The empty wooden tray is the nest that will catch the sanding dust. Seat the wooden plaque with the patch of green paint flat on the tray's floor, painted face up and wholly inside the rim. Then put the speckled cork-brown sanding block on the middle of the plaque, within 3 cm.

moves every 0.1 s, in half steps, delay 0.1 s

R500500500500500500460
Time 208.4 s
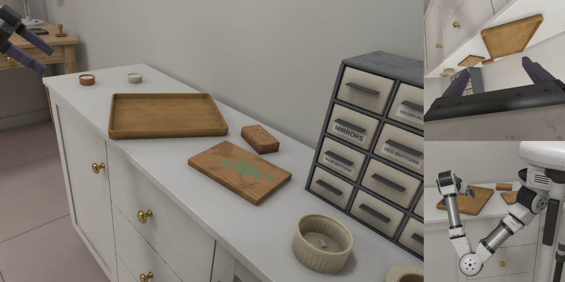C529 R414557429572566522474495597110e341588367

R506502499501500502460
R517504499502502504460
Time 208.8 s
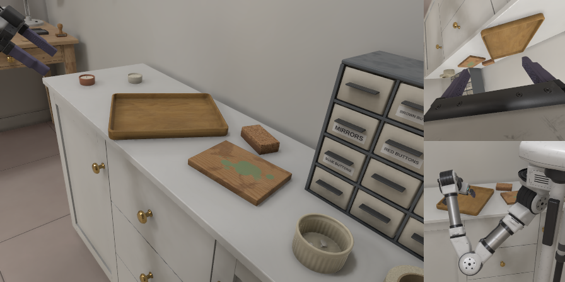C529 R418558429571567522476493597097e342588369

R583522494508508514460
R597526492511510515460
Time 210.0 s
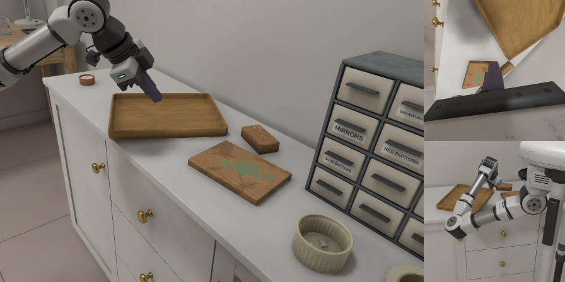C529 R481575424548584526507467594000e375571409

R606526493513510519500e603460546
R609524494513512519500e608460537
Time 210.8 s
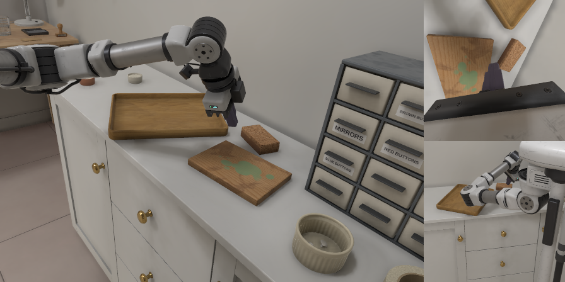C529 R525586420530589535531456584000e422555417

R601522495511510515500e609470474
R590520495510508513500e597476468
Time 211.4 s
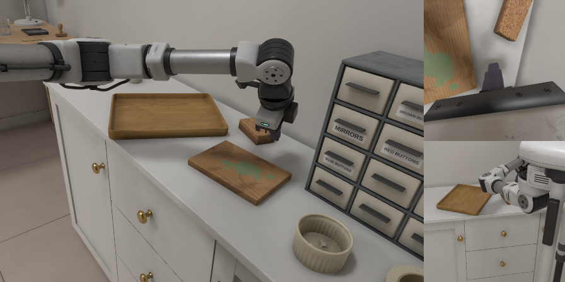C529 R547591419522589541543454578000e445548410

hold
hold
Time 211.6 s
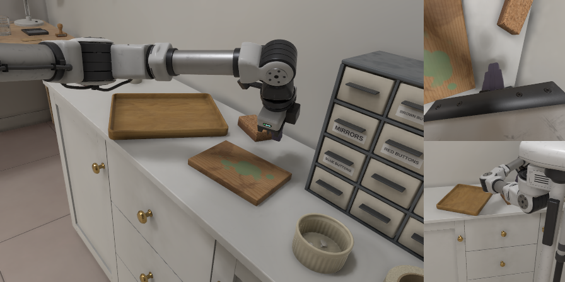C529 R547591419522589541543454577000e445548410

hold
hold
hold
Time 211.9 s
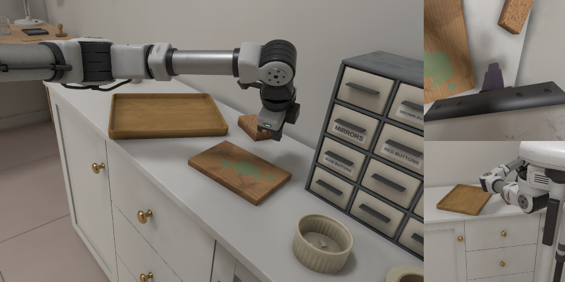C529 R547591419522589541543454577000e445548410

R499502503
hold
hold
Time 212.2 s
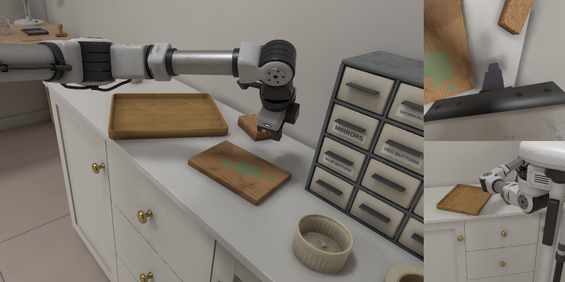C529 R547591419522589541543454578000e445548410

hold
R490506502
R482518504
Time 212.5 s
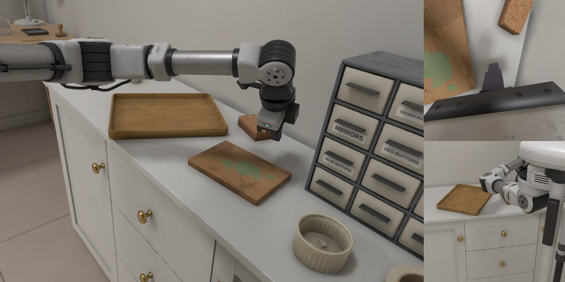C529 R547591419522589541543454578000e445548410

R482540504
R490556502
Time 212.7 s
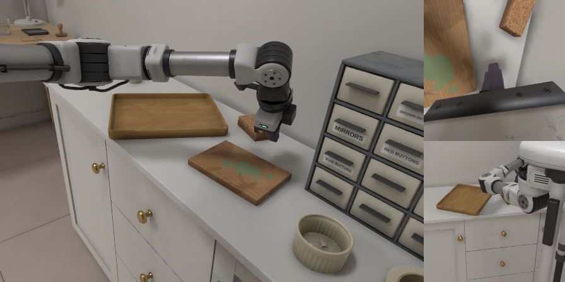C529 R544594420522589541543454578000e442551411

R493556499
R492548492
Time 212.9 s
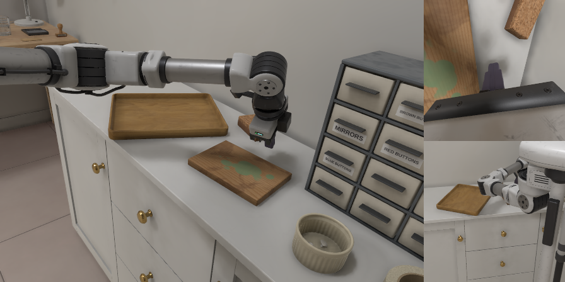C529 R543598420522589541543454578000e442552411

R481528482
R470512472
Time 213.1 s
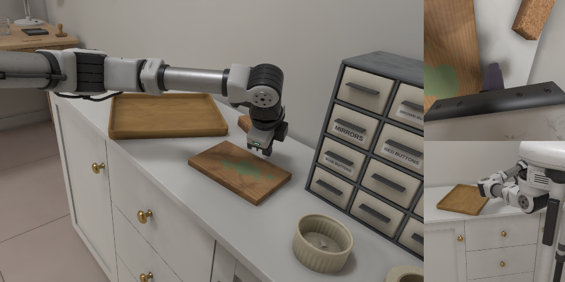C529 R542604419522589541543454578000e440556410

R462502469
R460502465
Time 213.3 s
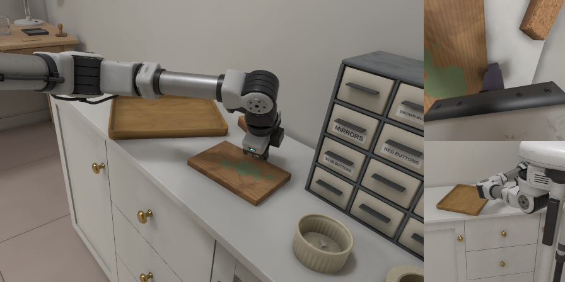C529 R540605417523588541543453577000e438556411

R460504465e474518505
R462504464
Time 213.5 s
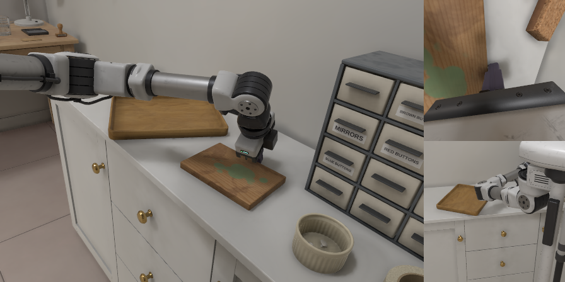C529 R536605413523588541543453577000e435557412

R462502464
R460502465
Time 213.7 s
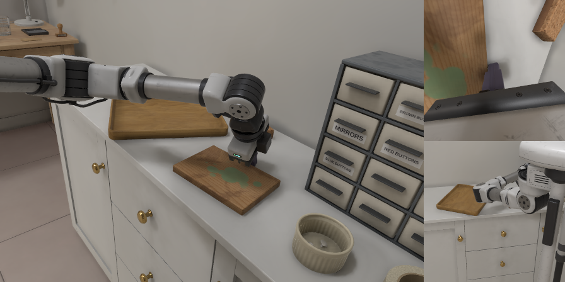C529 R532605409523588541543453577000e432559412

R460502465
R460504465
